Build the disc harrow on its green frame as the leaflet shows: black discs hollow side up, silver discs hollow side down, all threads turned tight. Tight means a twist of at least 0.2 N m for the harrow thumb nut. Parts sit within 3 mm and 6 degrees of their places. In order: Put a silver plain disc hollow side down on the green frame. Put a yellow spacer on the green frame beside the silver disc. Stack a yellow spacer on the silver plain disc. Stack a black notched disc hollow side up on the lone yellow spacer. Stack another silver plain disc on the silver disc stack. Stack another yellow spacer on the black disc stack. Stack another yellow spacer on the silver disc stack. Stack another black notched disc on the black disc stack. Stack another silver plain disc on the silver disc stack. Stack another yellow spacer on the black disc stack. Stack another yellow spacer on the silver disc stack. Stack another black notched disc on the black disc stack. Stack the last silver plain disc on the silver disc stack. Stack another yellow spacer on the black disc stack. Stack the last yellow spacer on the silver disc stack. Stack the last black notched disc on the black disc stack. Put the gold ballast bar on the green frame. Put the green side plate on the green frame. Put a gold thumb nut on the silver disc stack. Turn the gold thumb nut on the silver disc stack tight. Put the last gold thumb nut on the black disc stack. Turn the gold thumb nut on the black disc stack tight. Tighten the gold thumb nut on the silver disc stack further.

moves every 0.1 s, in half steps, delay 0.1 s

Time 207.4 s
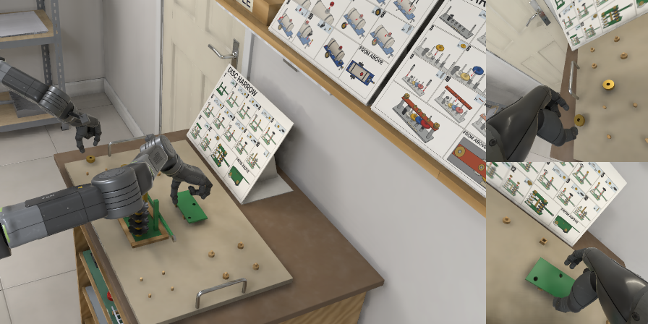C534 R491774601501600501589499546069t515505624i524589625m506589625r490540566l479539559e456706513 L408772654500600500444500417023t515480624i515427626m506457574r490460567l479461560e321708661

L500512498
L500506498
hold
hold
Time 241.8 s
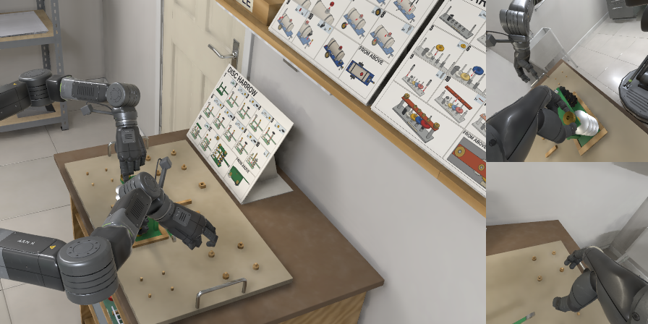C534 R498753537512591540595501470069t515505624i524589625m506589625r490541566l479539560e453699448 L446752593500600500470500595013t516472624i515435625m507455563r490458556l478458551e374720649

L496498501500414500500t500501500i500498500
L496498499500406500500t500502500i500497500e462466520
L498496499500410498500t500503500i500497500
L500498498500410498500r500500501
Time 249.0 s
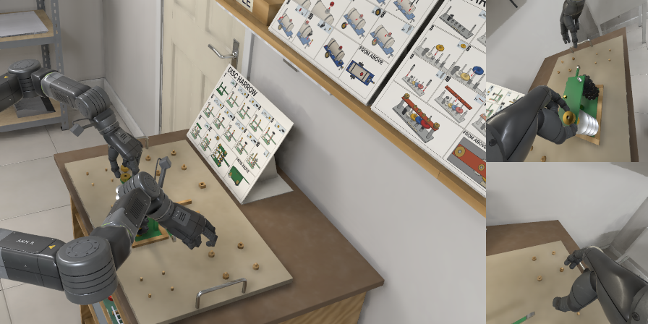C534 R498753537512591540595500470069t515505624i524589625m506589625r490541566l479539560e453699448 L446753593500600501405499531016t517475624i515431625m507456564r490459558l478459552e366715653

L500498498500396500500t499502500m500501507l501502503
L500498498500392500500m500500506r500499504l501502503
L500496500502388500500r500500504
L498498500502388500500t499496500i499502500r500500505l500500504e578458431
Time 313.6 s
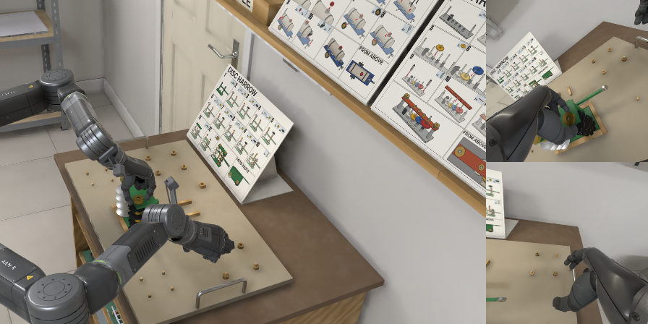C534 R505751523494591542599500513069t515505624i524589625m506589625r490541566l479539560e444705431 L459753570500600499415500448019t515477625i515430625m506457572r490460561l479461557e396707626

L496496501502398501500m500500501r500500503e533452409
L496494501502442501500i500504500
L496498501500492500500t500497499i500502500e501484487
L497498503500550500500t501493498i501506498m500500499r500500499l500499498e478468528
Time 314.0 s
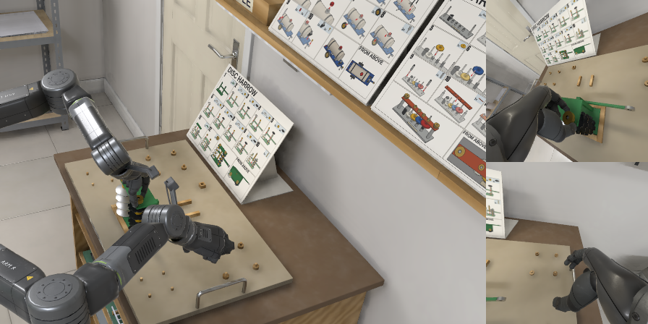C534 R505751523494591542599500513069t515505624i524589625m506589625r490541566l479539560e444705431 L459753569500600500465500406012t515472625i515433625m506457574r490460566l479461560e403699609

L497498503500592500500t501488497i501511497m500500497r500500497l501500497
L496498501500608500500t500487496l501500497
L496498501500614500500m500500497r500500497l501499497
L497498503500614500500t498488497i502510498m500500497r500500497l501500497
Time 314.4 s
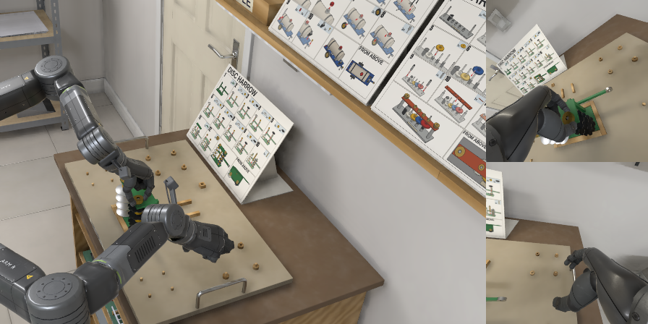C534 R505751523494591542599500513069t515505624i524589625m506589625r490541566l479539560e444705431 L459753569500600500415500447009t518470624i515435625m506457571r490460563l479461557e397695621

L497498505500612500500m500500497l500500498
L499498504500602498500t497488497m500500497r500500497l500500498e457532558
L499498504498596499500m500500497l500500498
L499498504498590499500
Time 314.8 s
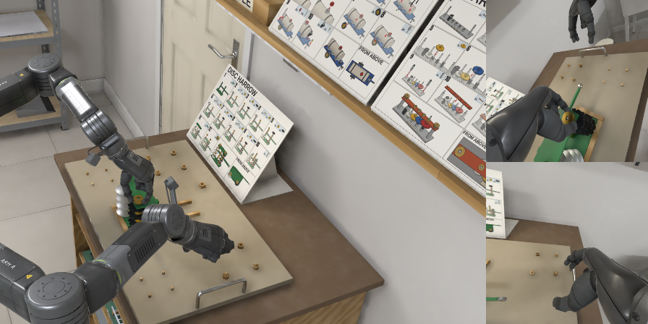C534 R505751523494591542599500513069t515505624i524589625m506589625r490541566l479539560e444705431 L459753569500600501402499522010t517471624i516435625m506457567r490460560l479460554e387702636

L501498504498588499500m500500497r500499498l500499498
L501498504500588498500
L502498501500592498500e528578481
L500500502500596500500t497489497i500508498m500499499r500499499l500499499e542584463
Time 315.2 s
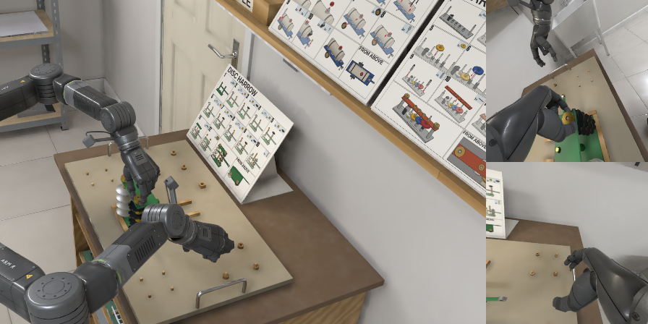C534 R505751524494591542599500513069t515505624i524589625m506589625r490541566l479539560e444705431 L459753570500600501436499577010t517471624i516435625m506457564r490459557l478459552e385710640

L500500500498572500500
L500500500498532499500t497490497i501507498m500498499r500499499
Lr499499499
Li501506498r499498499
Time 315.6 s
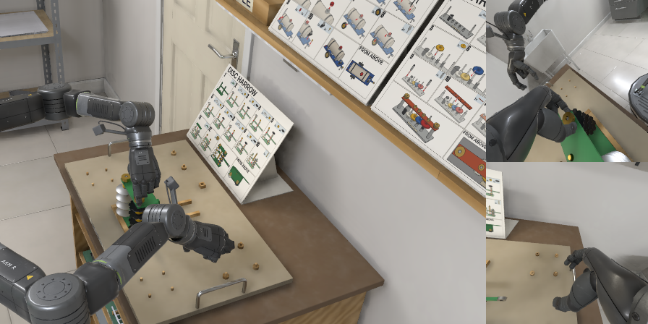C534 R505751523494591542599500513069t515505624i524589625m506589625r490541566l479539560e444705431 L459753570500600500472500596011t517471624i516436625m506455563r490458556l478459551e391721634

Lt497488496i501508497
L498498500t497487496
hold
hold
hold
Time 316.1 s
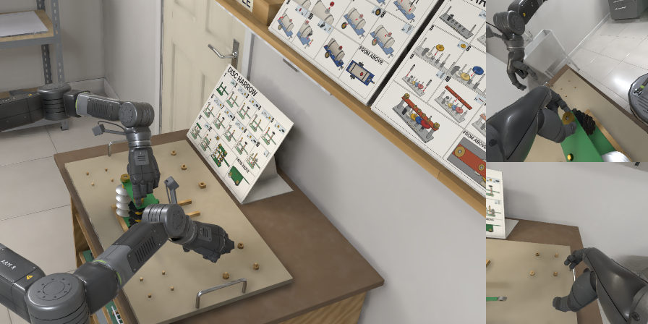C534 R505751523494591542599500513069t515505624i524589625m506589625r490541566l479539560e444705431 L458753570500600500472500596011t516471624i516435624m506455563r490457556l478459551e391722634

L502498501500498500500t498490498i501507499
L504500501500490500500t499496499i500503499
L504500501500458500500t500501500i500499500
L502500501500426500500t500501500
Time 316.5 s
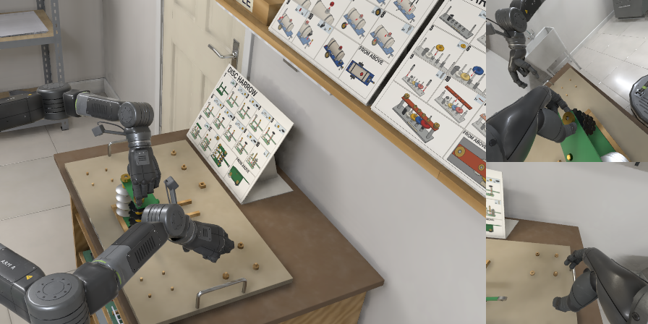C534 R505751523494591542599500513069t515505624i524589625m506589625r490541566l479539560e444705431 L459753570500600500465500594012t517472624i516436624m506455563r490457556l478459551e391721634

L500500502500412498500t500501500i500498500
L496498501500410498500t500501500i500498500
L496496499498410500500i500498500
L498496499498406500500t500500499i500499500
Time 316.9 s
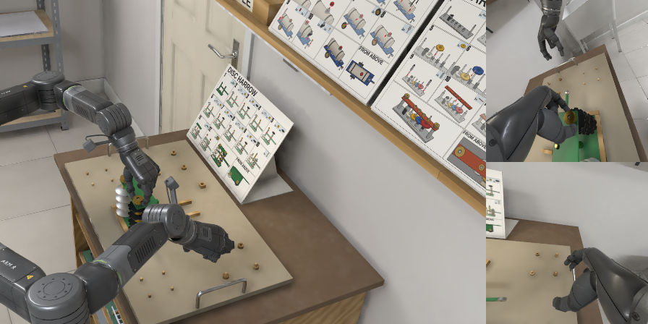C534 R505751524494591542599500513069t515505624i524589625m506589625r490541566l479539560e444705431 L459754570500600500416499554016t516475625i516433625m506455563r490457556l478459551e386716640

L498498499500402500500i500501500
L498498499500398500500
L498496500500392500500
L498498500502390500500
